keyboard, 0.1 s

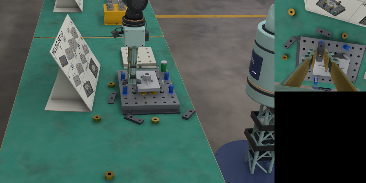R 5 804 1493, 0 100 0, -11 0 99, 25. Camera 904, 2 50 86, 100 -3 0

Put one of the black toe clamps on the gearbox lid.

> f4 x25
